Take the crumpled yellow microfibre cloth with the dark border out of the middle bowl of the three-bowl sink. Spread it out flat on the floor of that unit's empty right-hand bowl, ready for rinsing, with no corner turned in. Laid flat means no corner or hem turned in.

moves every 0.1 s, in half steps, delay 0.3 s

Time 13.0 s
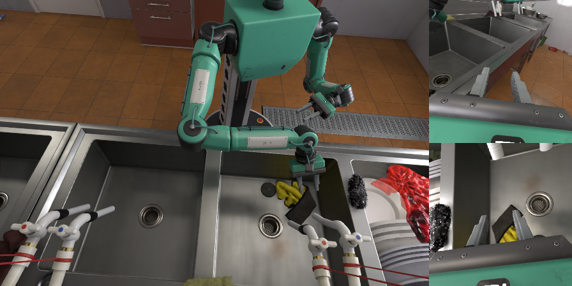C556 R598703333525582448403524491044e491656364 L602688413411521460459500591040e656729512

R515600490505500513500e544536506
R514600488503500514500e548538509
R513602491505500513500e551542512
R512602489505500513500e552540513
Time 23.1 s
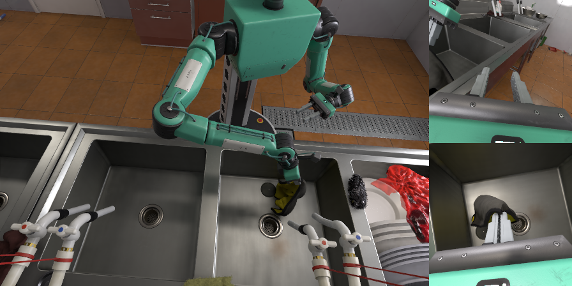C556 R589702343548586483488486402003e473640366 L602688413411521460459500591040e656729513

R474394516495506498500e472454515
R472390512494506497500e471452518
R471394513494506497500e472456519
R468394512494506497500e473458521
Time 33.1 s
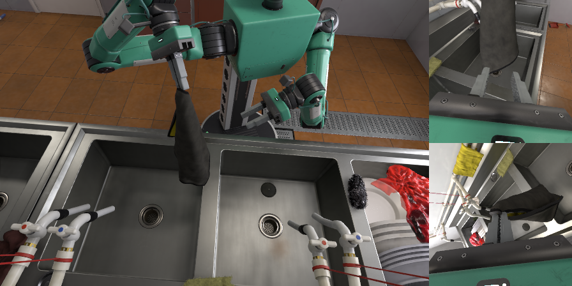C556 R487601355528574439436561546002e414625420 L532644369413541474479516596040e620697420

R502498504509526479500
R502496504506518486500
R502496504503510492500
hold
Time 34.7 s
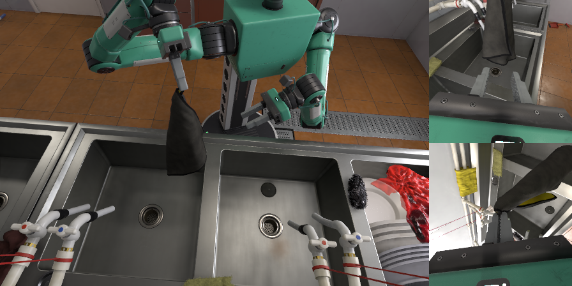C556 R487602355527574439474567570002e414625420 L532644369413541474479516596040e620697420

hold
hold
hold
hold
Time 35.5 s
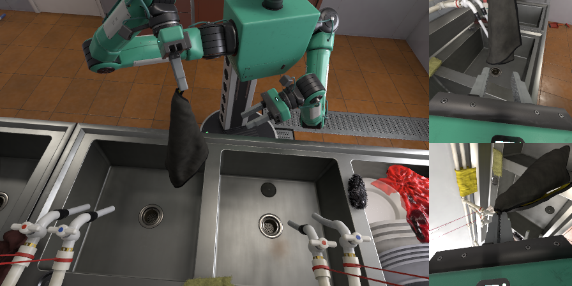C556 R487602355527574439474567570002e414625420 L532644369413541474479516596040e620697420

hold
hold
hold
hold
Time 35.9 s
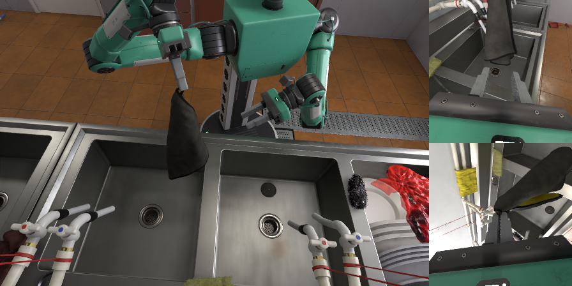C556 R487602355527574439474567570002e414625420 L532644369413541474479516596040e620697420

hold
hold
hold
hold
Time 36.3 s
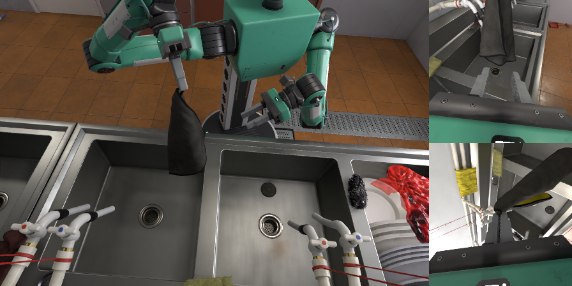C556 R487602355527574439474567570002e414625420 L532644369413541474479516596040e620697420

hold
hold
hold
hold
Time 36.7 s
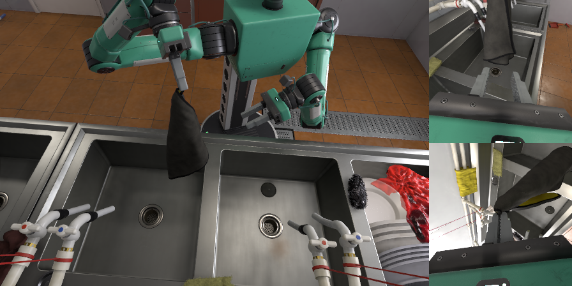C556 R487602355527574439474567570002e414625420 L532644369413541474479516596040e620697420

hold
hold
hold
hold
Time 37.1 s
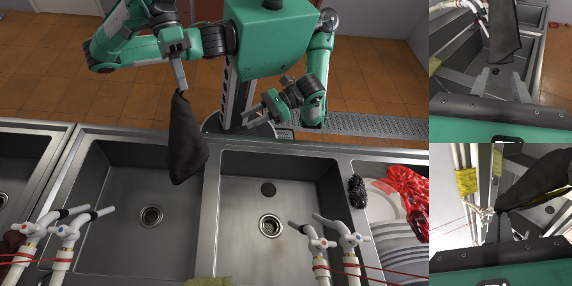C556 R487602355527574439474567570002e414625420 L532644369413541474479516596040e620697420

hold
hold
hold
hold
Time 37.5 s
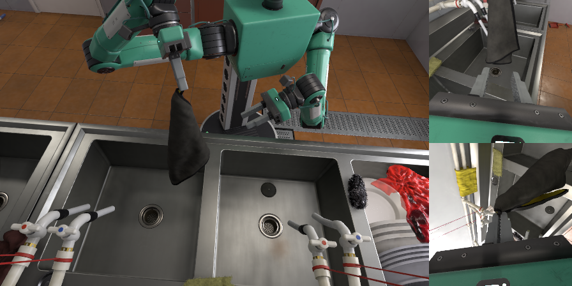C556 R487602355527574439474567570002e414625420 L532644369413541474479516596040e620697420

hold
hold
hold
hold
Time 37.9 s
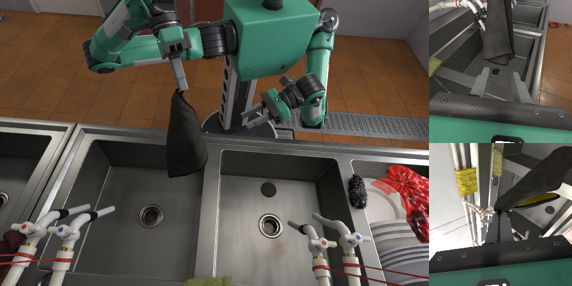C556 R487602355527574439474567570002e414625420 L532644369413541474479516596040e620697420

hold
hold
hold
hold
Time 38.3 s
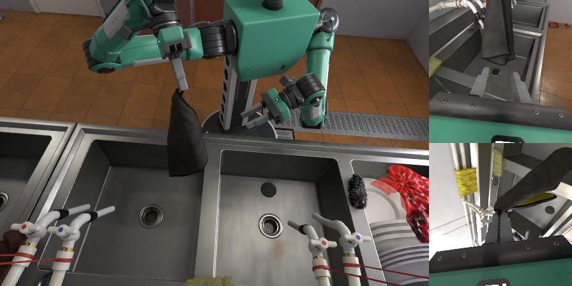C556 R487602355527574439474567570002e414625420 L532644369413541474479516596040e620697420

hold
hold
hold
hold
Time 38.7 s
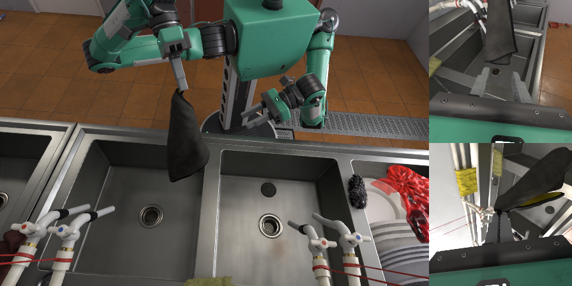C556 R487602355527574439474567570002e414625420 L532644369413541474479516596040e620697420

hold
hold
R503496501500502500500 L502498499498498501500
R504496500497504499500 L504500495496496502500
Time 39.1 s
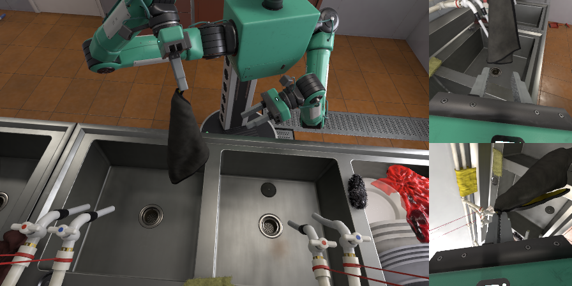C556 R487602355527574439474567570002e414625420 L532644369413541474479516596040e620697420

R507496496496506500500 L503500494496494502500
R507494496491506500500 L503498494496494502500
R510492493489508501500 L504498491495492503500
R509490491488512499500 L506500490495490503500
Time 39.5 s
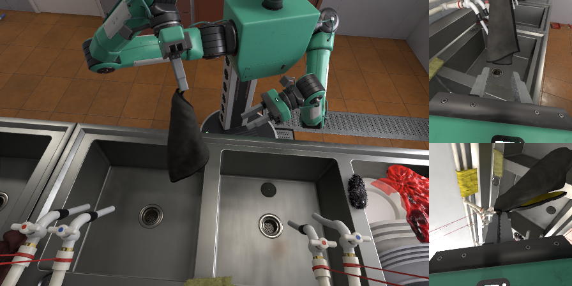C556 R488602355526574438476567570002e414624420 L532644368413540472477517596040e620697420

R512490489487514500500 L507500487495490503500
R515490485484516499500 L506500486492488502500
R517488484481518499500 L506500486492488502500
R518486482479520499500e508484489 L506498486493488504500
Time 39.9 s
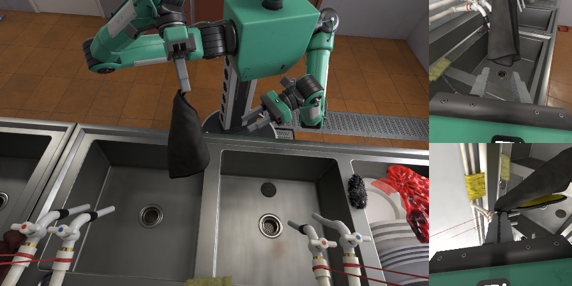C556 R489600353522569431481572566002e414624419 L533644365414537465471520594040e621699421

R517486480478524500500 L508498485493486504500
R518484479476526501500 L508500485493486504500
R519486481475524500500 L506500486493488504500
R521484480475524500500 L506500486493488504500
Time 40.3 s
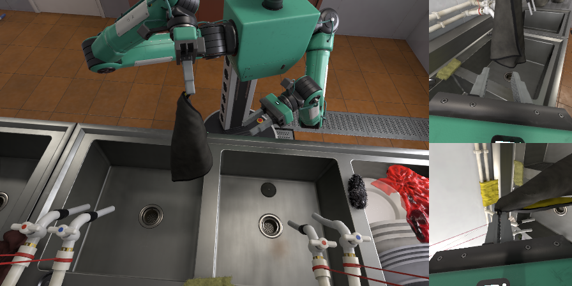C556 R493598348511559420489581558002e416621417 L534645361417534456462524589040e621701423

R519484481475524500500 L507498487493488504500
R519484481475524500500 L506498490493490504500
R518484484477522499500 L504498491494492501500
R517484484479522499500 L505498493496492500500
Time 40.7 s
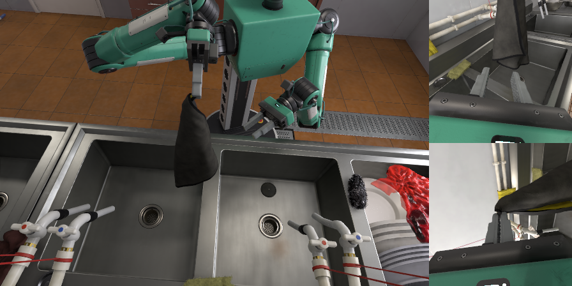C556 R496596343496544410499590544002e419617411 L535645358421529447453527584040e620703425

R514486488480520501500 L503498494496494502500
R514488488482518500500 L504500495496494502500
R511490492485516501500e522484477
R510490493487512500500e520486483
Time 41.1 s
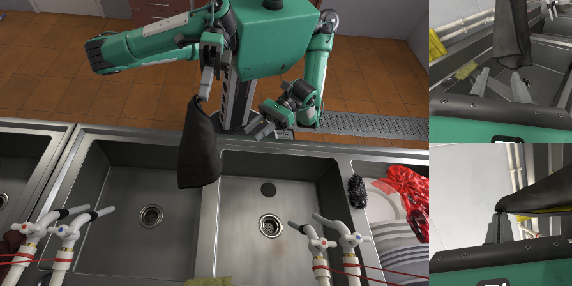C556 R500593339480529406505596529002e425613404 L536645355424526441448530580040e619704426

R509490495488510499500e515490485
R507492496491508500500
R506494499494506501500
R505496502496504500500 L501498502
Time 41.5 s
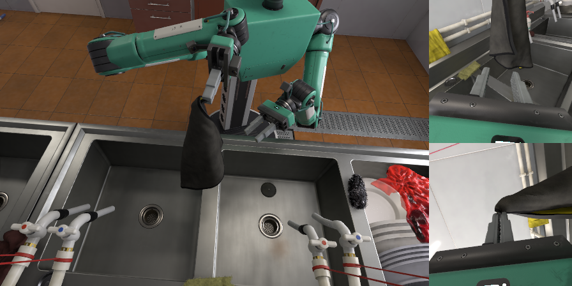C556 R502591337470519406507598518002e430609399 L536645355425525439446530579040e619705427

R504496503
hold
hold
hold
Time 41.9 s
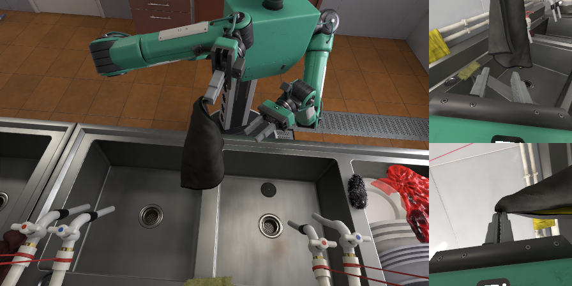C556 R503591336467516407508599514002e433608396 L536645355425525439446530579040e619705427

hold
hold
hold
hold
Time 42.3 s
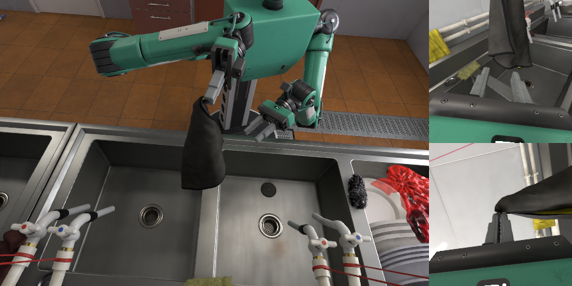C556 R503591336467516407508599514002e433608396 L536645355425525439446530579040e619705427

hold
hold
L487496498500500500540
L469494489
L448492482e478476480
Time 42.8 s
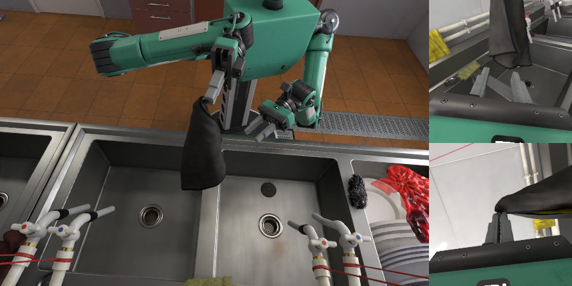C556 R503591336467516407508599514002e433608396 L536645355425525439446530579040e619705427

L436492477e491462466
L431492473e493454461
L435494471e494452463
L443498473e490460472
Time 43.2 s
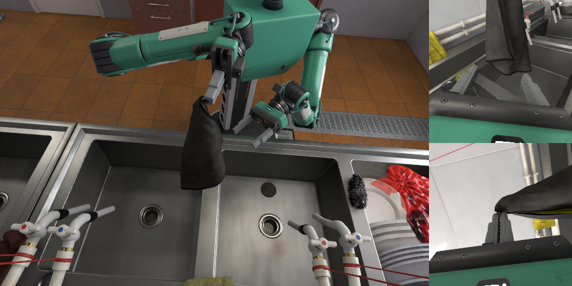C556 R503591336467516407508599514002e433608396 L528644351425525439446530579080e615702425

L458502477e493470479
L472504481e495480487
L482504487e494488492
L491502496
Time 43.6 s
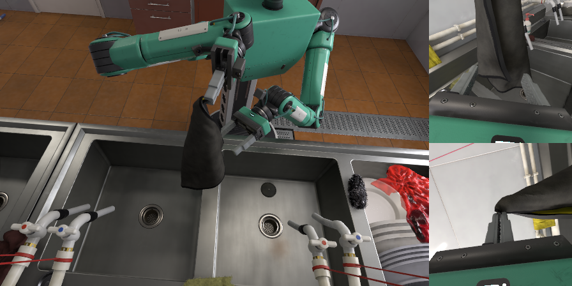C556 R503591336467516407508599514002e433608396 L515644345425525439446530579080e614693417

hold
hold
hold
hold
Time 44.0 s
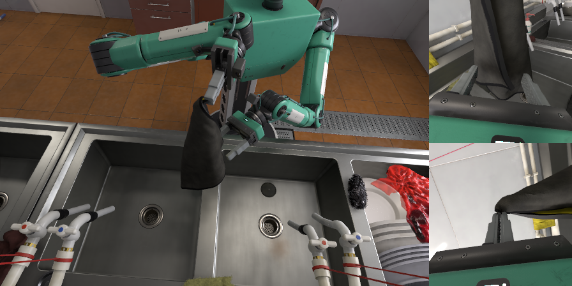C556 R503591336467516407508599514002e433608396 L511645342425525439446530579080e613690415

L501498502
hold
L501498502498500501460
L508496498498500501460
L515496494500500500460
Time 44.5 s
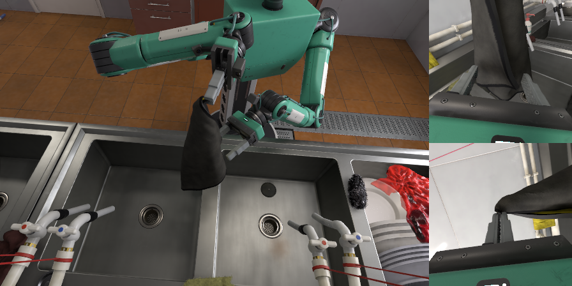C556 R503591336467516407508599514002e433608396 L511645342425525439446530579080e613690415

L519496492500500500476
L518496491
L512496494
hold
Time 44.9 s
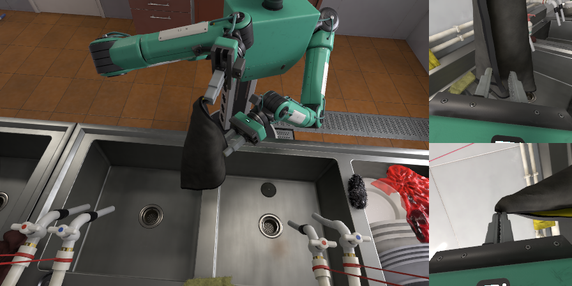C556 R503591336467516407508599514002e433608396 L513645340425525439446530579024e614690415

L502498504
hold
hold
hold
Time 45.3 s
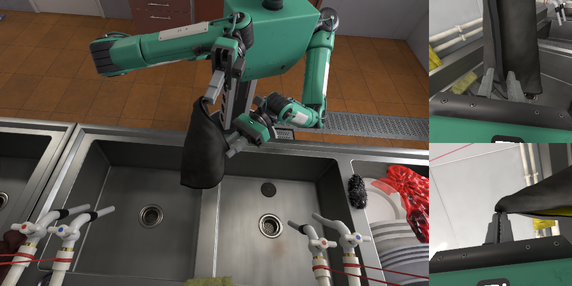C556 R503591336467516407508599514002e433608396 L515645339425525439446530579024e615690415

hold
hold
hold
hold
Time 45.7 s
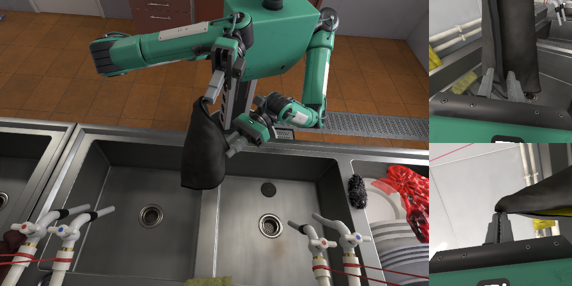C556 R503591336467516407508599514002e433608396 L515645339425525439446530579024e615690415

hold
hold
hold
hold
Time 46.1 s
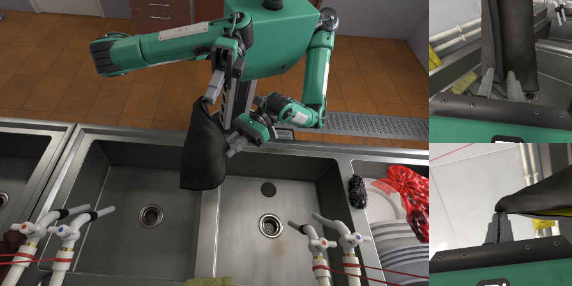C556 R503591336467516407508599514002e433608396 L515645339425525439446530579024e615690415

hold
hold
hold
hold
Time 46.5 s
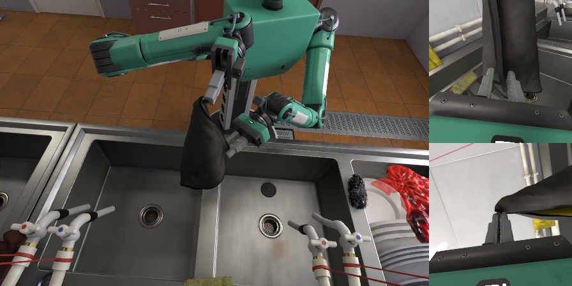C556 R503591336467516407508599514002e433608396 L515645339425525439446530579024e615690415

hold
hold
hold
hold
hold
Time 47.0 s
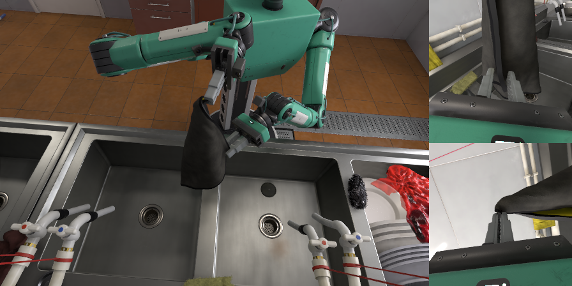C556 R503591336467516407508599514002e433608396 L515645339425525439446530579024e615690415

hold
hold
hold
hold
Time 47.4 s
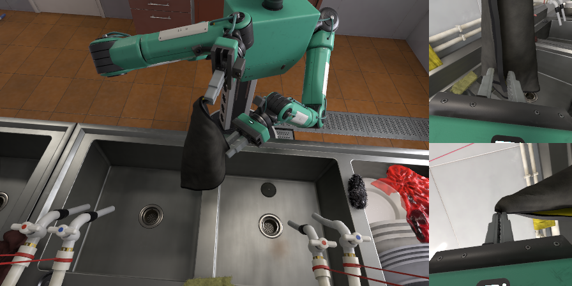C556 R503591336467516407508599514002e433608396 L515645339425525439446530579024e615690415

hold
hold
hold
hold
hold
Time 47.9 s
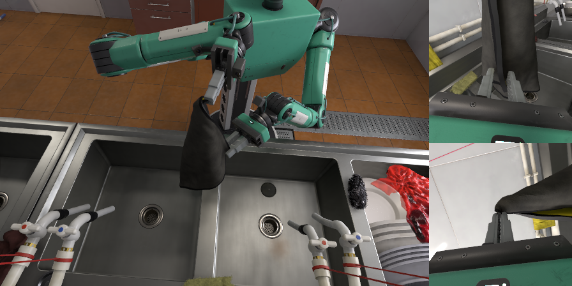C556 R503591336467516407508599514002e433608396 L515645339425525439446530579024e615690415

hold
hold
hold
L505496506
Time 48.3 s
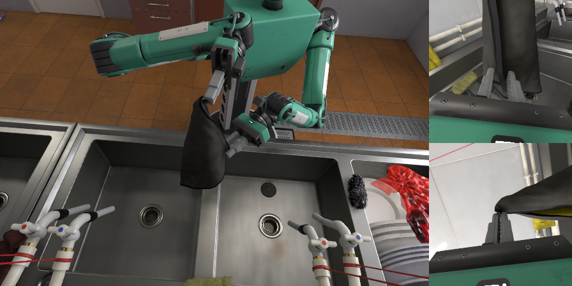C556 R503591336467516407508599514002e433608396 L515645339425525439446530579024e615690415

L509496509
L510496511
L509494509
L507494505
hold
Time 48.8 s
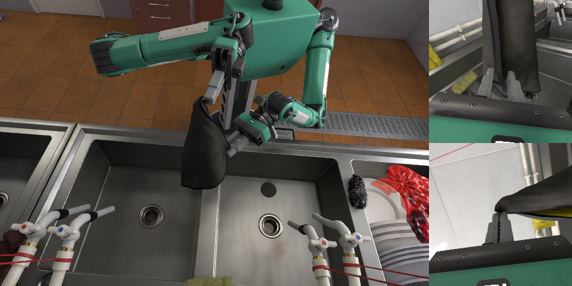C556 R503591336467516407508599514002e433608396 L516645340425525439446530579024e615690415

L502498504
hold
hold
hold
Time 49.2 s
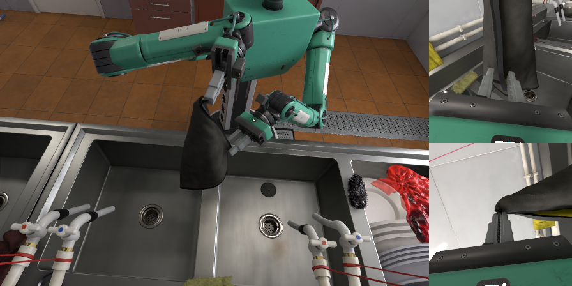C556 R503591336467516407508599514002e433608396 L517644341425525439446530579024e616691415

hold
L500496504
hold
hold
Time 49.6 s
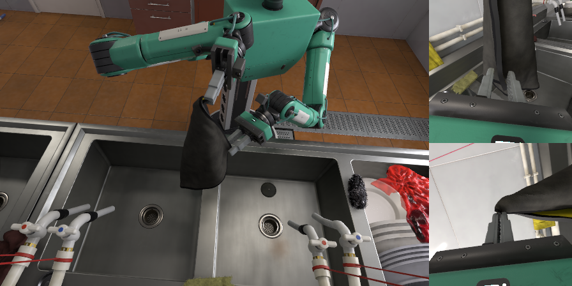C556 R503591336467516407508599514002e433608396 L517644341425525439446530579024e616691415

hold
hold
L501498502500500500476
hold
hold
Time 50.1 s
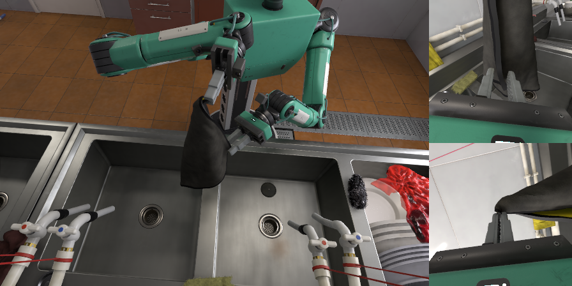C556 R503591336467516407508599514002e433608396 L516644341425525439446530579024e616691415

hold
hold
hold
hold
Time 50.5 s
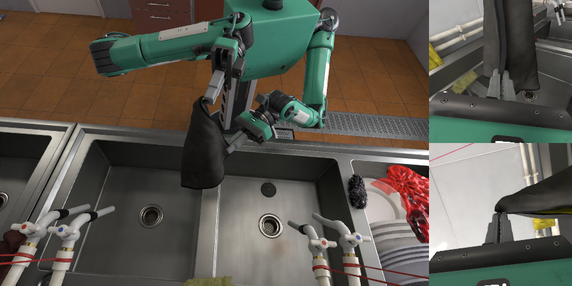C556 R503591336467516407508599514002e433608396 L516644341425525439446530579003e616691415

hold
hold
hold
hold
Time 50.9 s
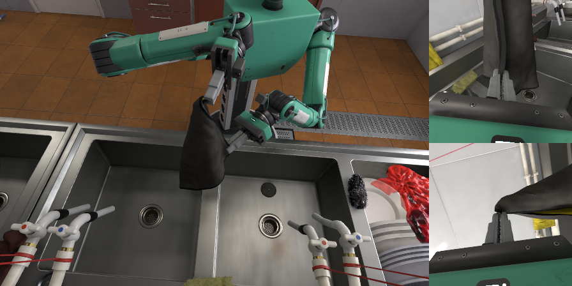C556 R503591336467516407508599514002e433608396 L516644341425525439446530579003e616691415

hold
hold
hold
hold
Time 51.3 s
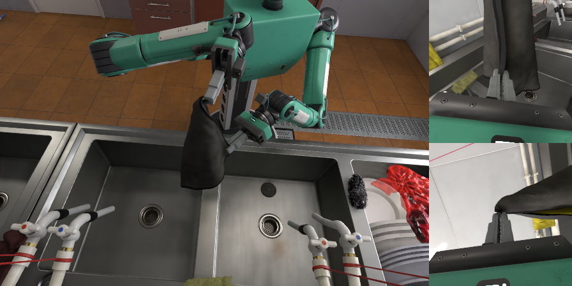C556 R503591336467516407508599514002e433608396 L516644341425525439446530579003e616691415

hold
hold
hold
hold
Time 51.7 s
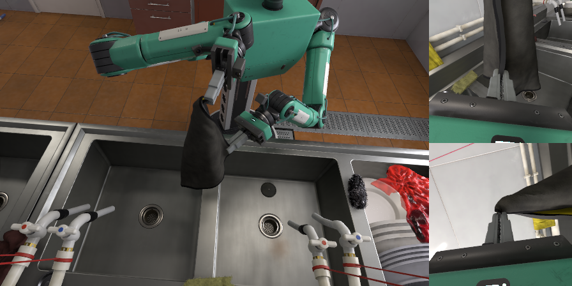C556 R503591336467516407508599514002e433608396 L516644341425525439446530579003e616691415

hold
hold
hold
hold
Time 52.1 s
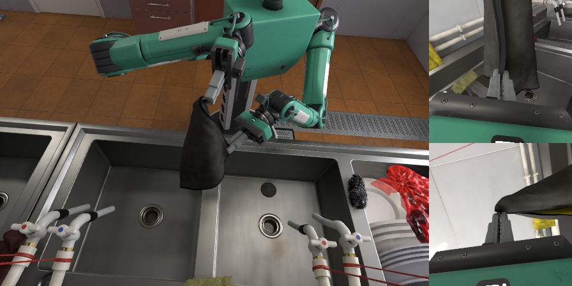C556 R503591336467516407508599514002e433608396 L516644341425525439446530579003e616691415

R496502505502498504500 L501498506502500499500
R489506508505496504500 L497498508
R480512513505492506500 L492498511503502496500
R473516517509488509500 L490500515503504494500e503486492
R465522519511484512500 L488502515503506494500
R459528521515482515500 L487502518505508493500
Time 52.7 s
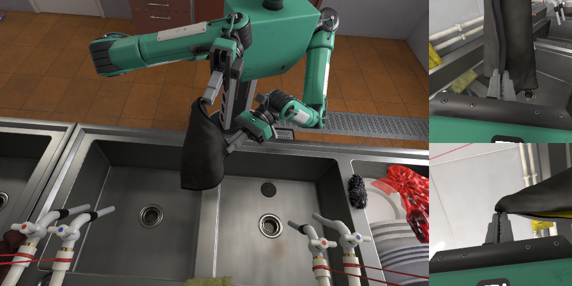C556 R501592336468517407506599516002e431609398 L516644341425526439446530579003e615691415

R452534525518480518500 L483502523507508492500
R445538529520476521500 L481502524506508490500
R442538531520476521500 L479504525506510490500
R440540532520476521500 L479504525508510489500
